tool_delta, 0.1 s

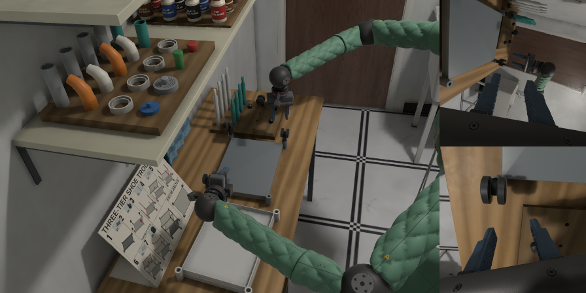R 154 1159 1524, 0 100 0, -100 0 1, 48. L -83 1046 1064, 25 28 93, 7 -96 27, 35. Base. Camera 1298, -6 65 76, 100 10 0

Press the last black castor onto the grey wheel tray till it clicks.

R465509504500500480500 L500500500 B500500500
